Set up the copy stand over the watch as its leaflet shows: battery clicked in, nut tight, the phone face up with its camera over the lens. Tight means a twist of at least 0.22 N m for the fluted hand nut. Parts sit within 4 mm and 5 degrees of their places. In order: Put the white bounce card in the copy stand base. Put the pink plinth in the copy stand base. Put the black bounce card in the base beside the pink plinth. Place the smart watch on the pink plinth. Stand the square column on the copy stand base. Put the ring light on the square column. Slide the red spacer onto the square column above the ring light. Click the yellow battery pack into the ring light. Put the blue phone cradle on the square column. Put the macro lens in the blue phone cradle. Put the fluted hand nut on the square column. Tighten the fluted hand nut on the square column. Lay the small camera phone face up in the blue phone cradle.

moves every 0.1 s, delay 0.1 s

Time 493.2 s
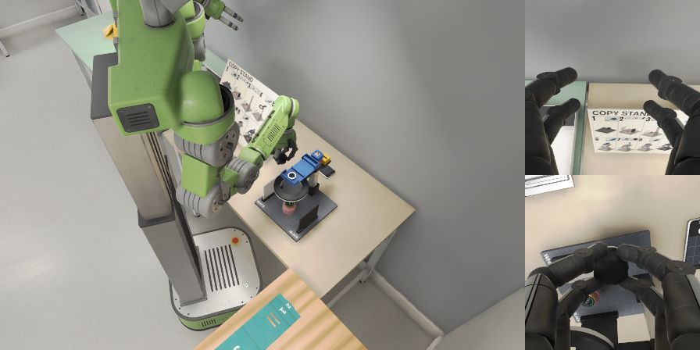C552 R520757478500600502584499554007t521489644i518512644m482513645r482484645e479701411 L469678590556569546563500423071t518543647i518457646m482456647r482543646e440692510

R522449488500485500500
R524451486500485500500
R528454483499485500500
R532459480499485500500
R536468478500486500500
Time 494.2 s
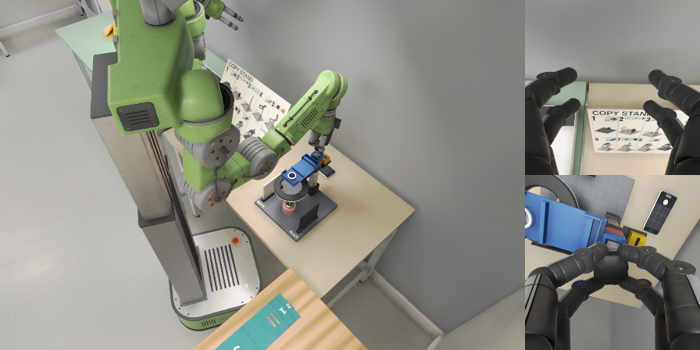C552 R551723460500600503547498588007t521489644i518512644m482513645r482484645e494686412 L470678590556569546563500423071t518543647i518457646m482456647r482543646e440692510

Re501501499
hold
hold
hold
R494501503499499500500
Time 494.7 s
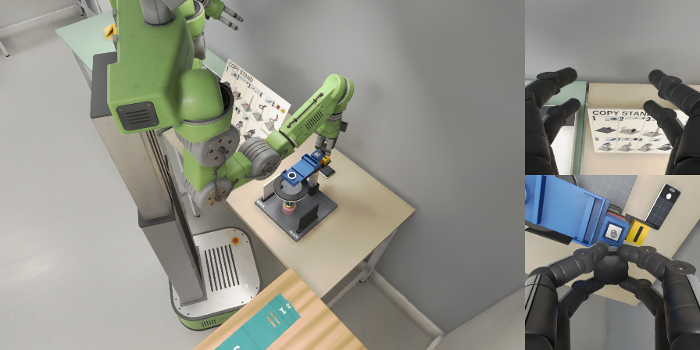C552 R554724458501600502544498590007t521489644i518512644m482513645r482484645e495686412 L469678590556569546563500423071t518543647i518457646m482456647r482543646e440692510

R488502507499498500500
R486503508499497499500
R488503507499498499500
R492505503
R497505500
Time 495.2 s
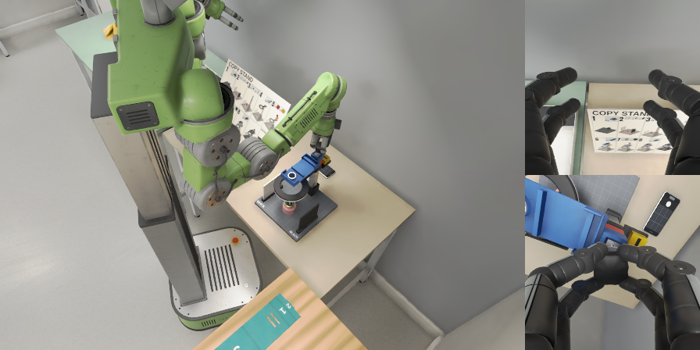C552 R550725461501600501541499591007t521489644i518512644m482513645r482484645e493686413 L469678590556569546563500423071t518543647i518457646m482456647r482543646e440692510

R500506499e499499499 Le500501500
R500506498e499499498
R499507498e499502498
R499507498e499505498
R499504498e499503499
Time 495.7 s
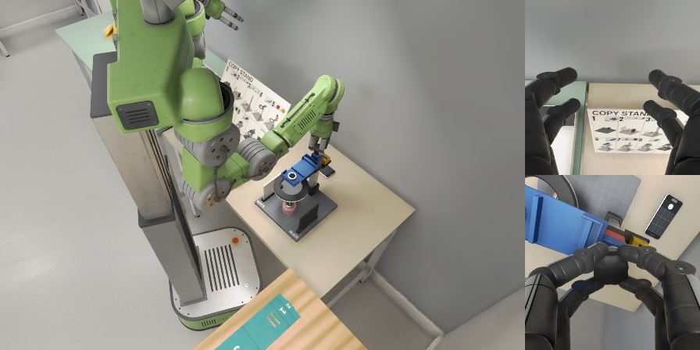C552 R549729461501600500541499591007t521489644i518512644m482513645r482484645e492687412 L470678590556569546563500423071t518543647i518457646m482456647r482543646e440692510

Re500502499
hold
hold
R499502498501521501500
R499502498501543501500
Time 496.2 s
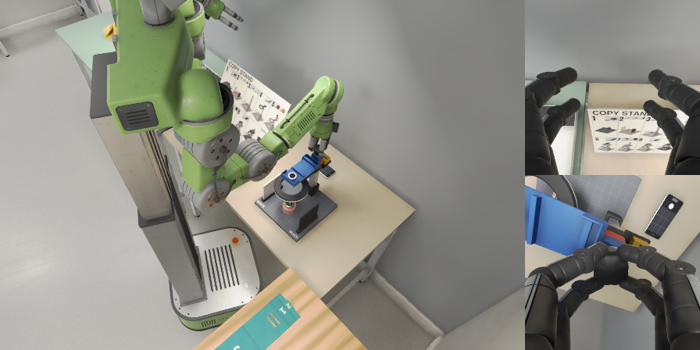C552 R549729461501600500543499590007t521489644i518512644m482513645r482484645e492687412 L469678590556569546563500423071t518543647i518457646m482456647r482543646e440692510

R499502498501554501500
R499502499501556500500e498496499
R499502498501555500500e499501499
R498502499501555500500e499502499
R499502499501555501500e499502499
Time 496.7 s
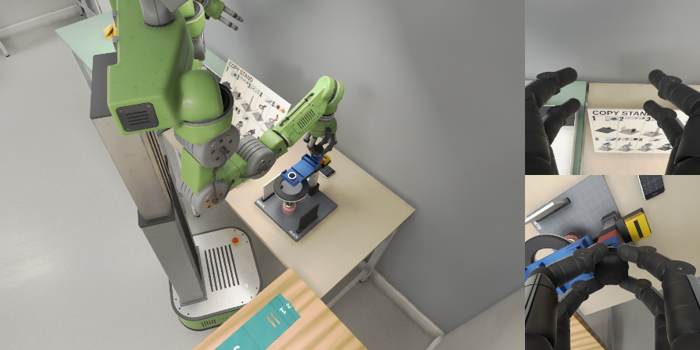C552 R549729461501600500598499518007t521489644i518512644m482513645r482484645e491684412 L469678590556569546563500423071t518543647i518457646m482456647r482543646e440692510

R499502499501556501500e500502499
R499502498501555500500e499502499
R499502498501556500500e498502499
R499502499501555500500
R499502499501552500500e498496499
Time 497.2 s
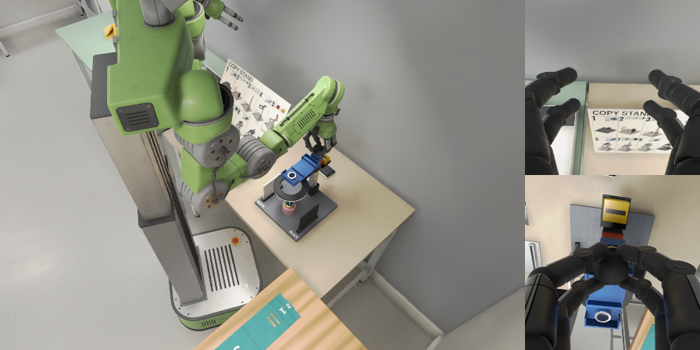C552 R549729461501600501569500428007t521489644i518512644m482513645r482484645e491684412 L469678590556569546563500423071t518543647i518457646m482456647r482543646e440692510

R499502499501533500500
R499502499500514500500
hold
hold
Rt498517491i500472485m500471484r500530484
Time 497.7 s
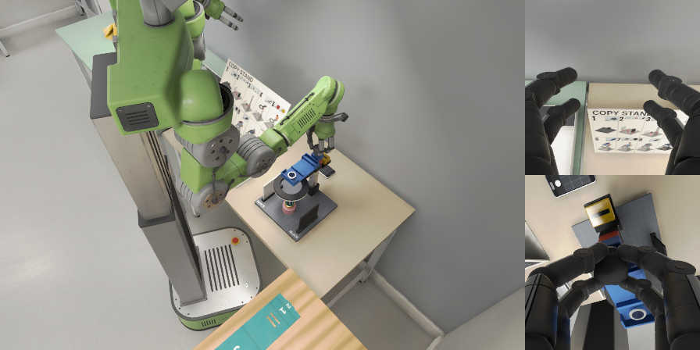C552 R549729461500600500537500407008t521488644i518513644m482514645r482483645e491682412 L469678590556569546563500423071t518543647i518457646m482456647r482543646e440692510

Rt499506497i500490496m500489496r500511496
R499502498t500499500i500500501m500500501r500500501
Rt500499500i500501500m500501500r500499500
Rt500499500i500501500m500501500r500499500
Rt499498499i500502499m500502499r500499499
Rt499496500i500503500m500504500r500497500
Rt499496500i500504500r500497500
Rt499496501m500503500r500497500
Rt500499500
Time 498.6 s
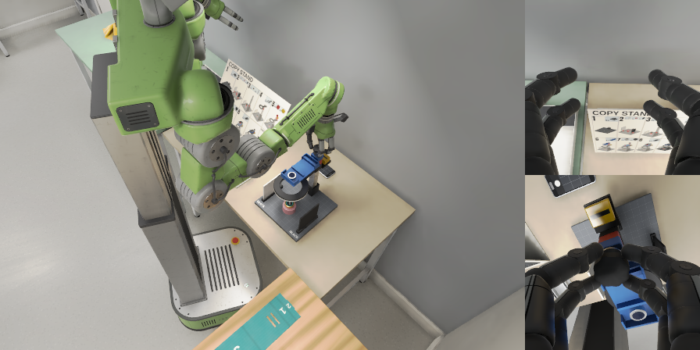C552 R549730461500600500536500407018t521483644i518517645m482519645r482479645e491682412 L469678590556569546563500423071t518543647i518457646m482456647r482543646e440692510

R499499499500496500500i500500499r500501500
R499499499500477499500t500501500i500499500m500499500r500502500
R499499499500457499500t500501500
R499500499500445500500
R500500498499443500500
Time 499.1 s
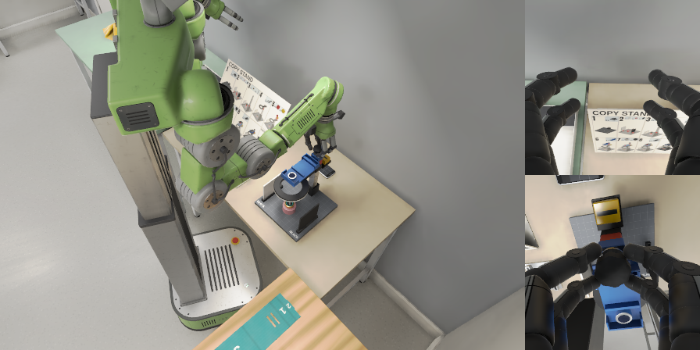C552 R549730461501600501563500422020t521483644i518519645m482520645r482479645e491684412 L469678590556569546563500423071t518543647i518457646m482456647r482543646e440692510

R500500499499443500500
R499499499500443500500
R499499499500443500500
R499499498500443500500
R499499498499443500500e501503501
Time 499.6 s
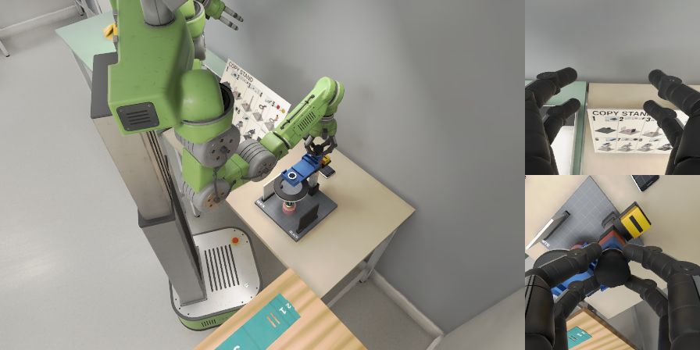C552 R549730461501600501599499513019t521483644i518518645m482519645r482479645e492688412 L470678590556569546563500423071t518543647i518457646m482456647r482543646e440692510

R499499499499443499500e500500500
R499500499500442499500e500499500
R499500499500443500500
R500499499499443500500e501500501
R500499499499443499500e500497500 Le500500500
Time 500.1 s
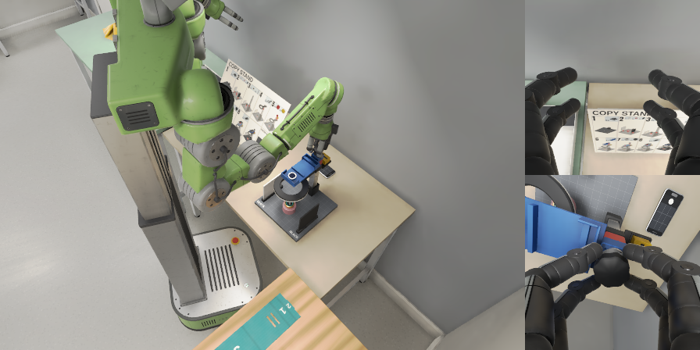C552 R549730461501600501540499592019t521483644i518518645m482519645r482479645e492689412 L469678590556569546563500423071t518543647i518457646m482456647r482543646e440692510

R499500498499443500500
R499500498499442500500
R500499499500443500500
R499499499500443500500
R499499499500443499500
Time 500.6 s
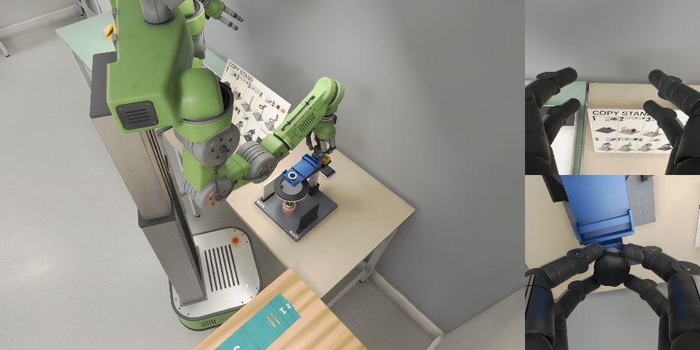C552 R549730461501600500442500582019t521483644i518518645m482519645r482479645e493691413 L469678590556569546563500423071t518543647i518457646m482456647r482543646e440692510

R499500499499443499500
R499500499499443500500
R499499499499443500500
R500499499500443500500
R500499499500443499500
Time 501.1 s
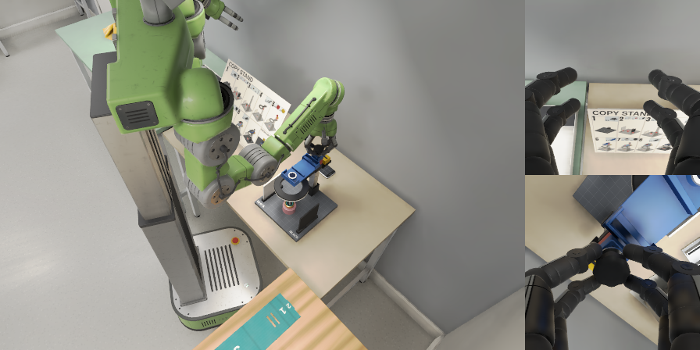C552 R549730461501600500400501493019t521483644i518518645m482519645r482479645e494695414 L469678590556569546563500423071t518543647i518457646m482456647r482543646e440692510

R499500498500443499500
R499500498499443499500
R499500498499443500500
R499499499499446500500
R499499499500465500500
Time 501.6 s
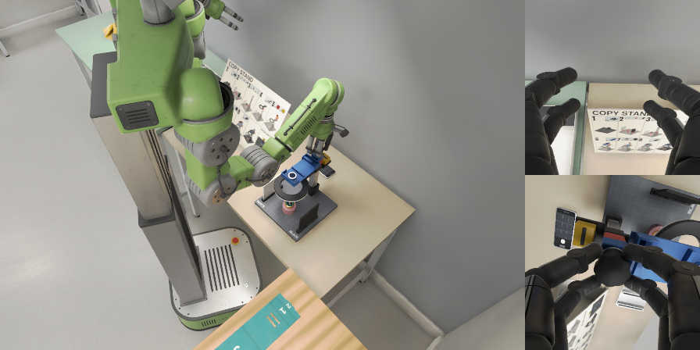C552 R549730461501600500454501411019t521483644i518518645m482519645r482479645e494696414 L469678590556569546563500423071t518543647i518457646m482456647r482543646e440692510

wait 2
Ri500499499
Rt498497502i500500501m500500501r500500501
Rt498499502i500503501m500498501r500502501
Rt498500502i500504502
Rt499502501i500503501m500496500r500504500
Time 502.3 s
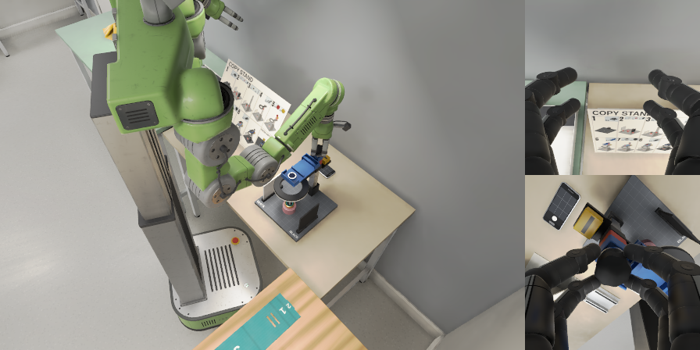C552 R549730461501600501483501401022t519481646i518520646m482519646r482480646e494696414 L469678590556569546563500423071t518543647i518457646m482456647r482543646e440692510

Rt500503500m500501500r500504500
Rt500499500r500504500
Rr500504500
Rt500512496i500482494m500480493r500516494
Rt500523490i500468485m500467484r500529484
Rt500524489i500467483m500466482r500531482
R499499499500503500500t499521489i500470484m500469483r500529483
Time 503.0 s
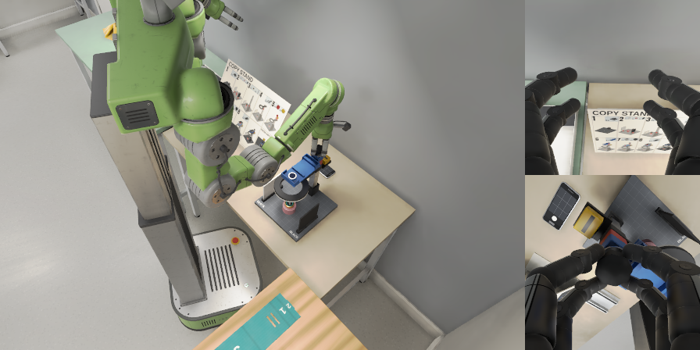C552 R549730461501600501483501401016t519486646i518518645m482515645r482487645e494696414 L469678590556569546563500423071t518543647i518457646m482456647r482543646e440692510

R499499499500521500500t499520490i500471486m500472485r500527485
R499499499500541500500t499519490i500472486m500473486r500525486
R500499499501552500500t499520490i500471485m500471485r500527485
R500499499501555500500t499523488i500467482m500468482r500530482
R499499498501555500500t499525486i500464479m500465478r500533479
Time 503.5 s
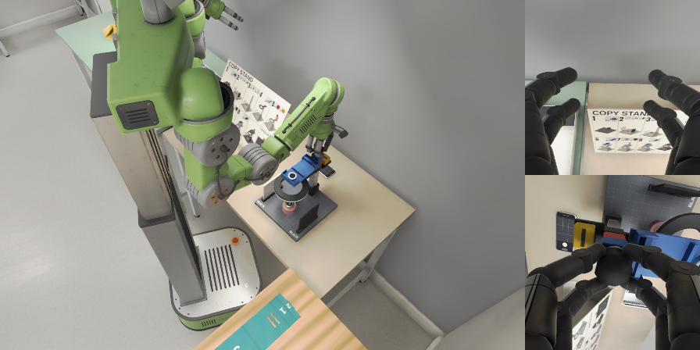C552 R549730461501600501432501427015t520486645i518517645m482514645r482488645e493694413 L469678590556569546563500423071t518543647i518457646m482456647r482543646e440692510

R499499499501554500500t498526485i500462478m500463477r500535478
R499499499501554500500i500463478m500464478r500534478
R499499498501554500500m500465479
R499499498501554500500
R499499499501554501500
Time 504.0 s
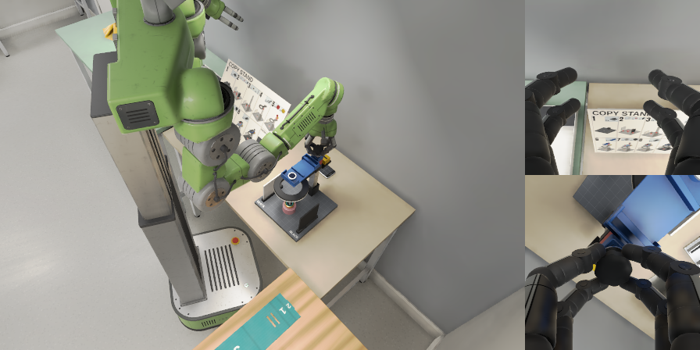C552 R549730461501600501401501515015t520486645i518517645m482513645r482489644e492688412 L470678590556569546563500423071t518543647i518457646m482456647r482543646e440692510

R499499499501554501500
R499499499501555500500i501464479r501533479e499493499
R499499498501555500500e499497500
R499499499501554500500e500501500
R499499499501554500500e500501500
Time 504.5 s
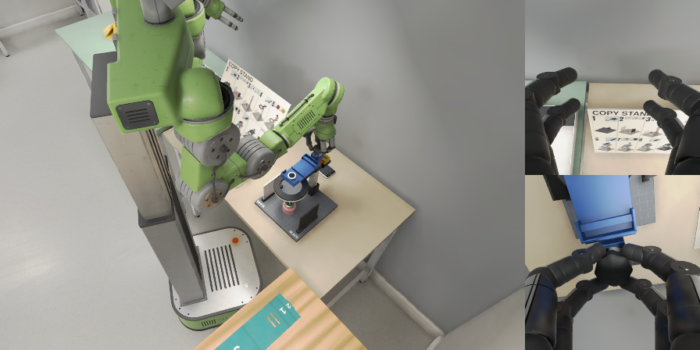C552 R549730461501600501458500591015t520486645i518517645m482514645r482489644e491684411 L469678590556569546563500423071t518543647i518457646m482456647r482543646e440692510

R499499499501554500500e500500500
R499499499501554500500e500500500
R499499499501555500500e500500500
R499499499501555500500i501463478m501465478r501533479e501500501
R499499499501555500500e501500501
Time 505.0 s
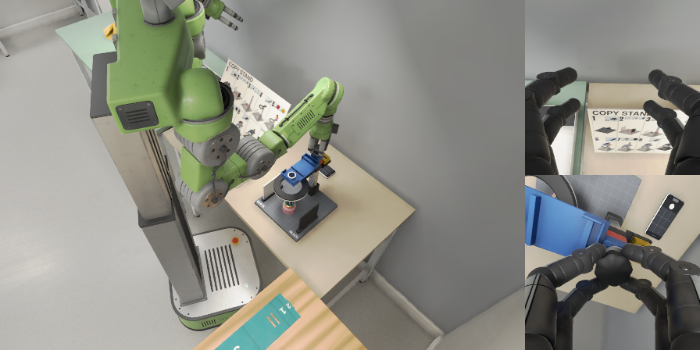C552 R549730461501600501551499586015t520486645i518517645m482513645r482489644e491684411 L469678590556569546563500423071t518543647i518457646m482456647r482543646e440692510

R499499499501554500500e501500500
R500499498501554500500e501501500
R500499498501554500500e501499500
R499499499501554500500e501499500
R499499499501555500500i501463478m501465478r501533479e500500500
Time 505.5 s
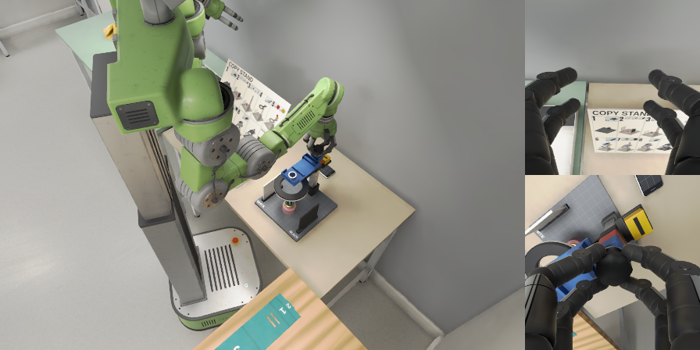C552 R549730461501600501600499507015t520486645i518517645m482513645r482489644e491684411 L469678590556569546563500423071t518543647i518457646m482456647r482543646e440692510

R499499499501554500500i501463478m501465478r501533479e500500500
R499499498501554500500i501463478m501465478r501533480e501500500
R499499499501551500500i501463478m501465478r501533480
R499499499500534500500i501463478m501465478r501533480
Ri501463478m501465478r501533480
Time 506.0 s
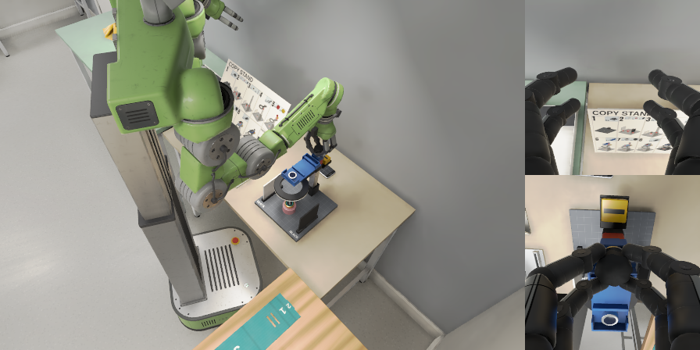C552 R549730461501600501565500424015t520486645i518517645m482513645r482489644e491684411 L469678590556569546563500423071t518543647i518457646m482456647r482543646e440692510

R500499499500502500500t498524487i502466481m502468481r502530483
Rt498518491i502474487m502475488r502522489
Ri502474487m502475488r502522489
Ri502475488m502476488r502521489
R499499498t499509496i501487495m501488495r501511495
Rt500501500i500499500m500499500r500501500
Rt500499500i500501500m500501500r500499500
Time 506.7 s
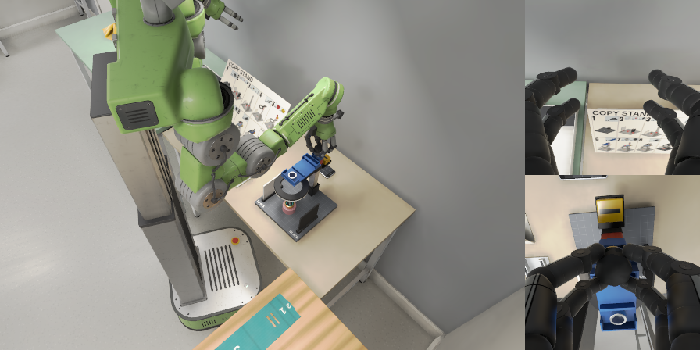C552 R549730461501600500561500421016t520485645i518518645m482514645r482487645e491682411 L469678590556569546563500423071t518543647i518457646m482456647r482543646e440692510

R499499499t500499500i500501500m500501500
Rt500499499i500501499m500501499r500499499
Rt500497500i500503500m500502500r500498500
Rt499494500i500505500m500506500r500492500
Rt498493501i500506501m500508501r500490501
Rr500490501
Rt499498501i500501501m500503501r500496501
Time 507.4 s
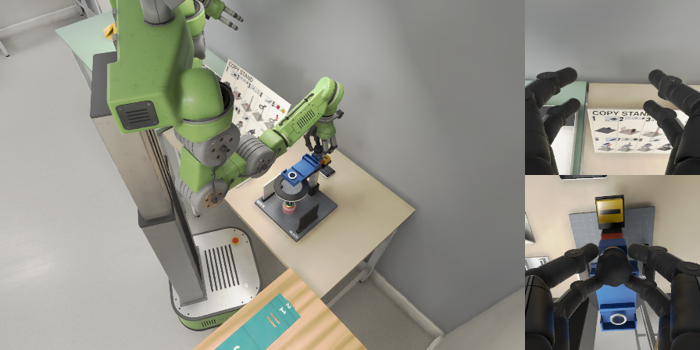C552 R549730461501600500561500421030t519478646i518524646m482521646r482480645e491682411 L470678590556569546563500423071t518543647i518457646m482456647r482543646e440692510

R499500499500487500500i500498501
R499500499500466500500
R500499499500451500500i500498500
R499499498500446500500
R499499498499446500500
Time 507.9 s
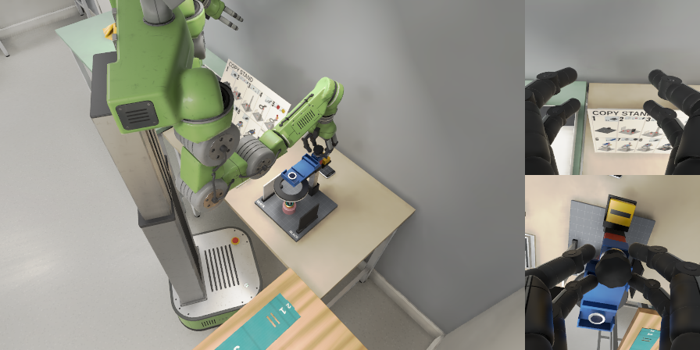C552 R549730461501600501588500452032t518476647i518524647m482524647r482476646e491684412 L470678590556569546563500423071t518543647i518457646m482456647r482543646e440692510

R499500498499446499500
R499500499500446499500
R499500499500446500500
R500499499499446500500
R500499498499445500500
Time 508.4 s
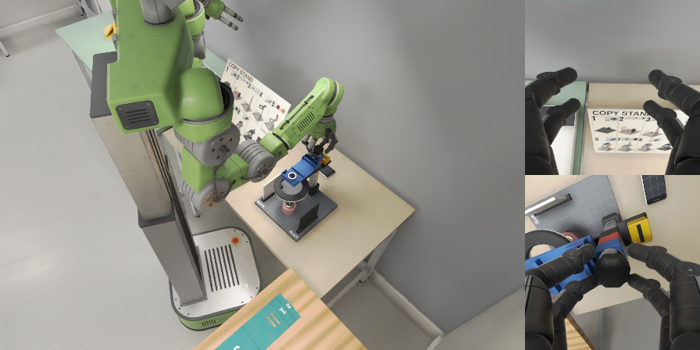C552 R549730461501600501589499545031t518476647i518523647m482524647r482476646e492688412 L469678590556569546563500423071t518543647i518457646m482456647r482543646e440692510

R499499499499446500500e501502501
R499500498499446500500e500499500
R499500498500446500500e499498499
R499500498500446500500
R499499499500446499500e500500500 Le500501500
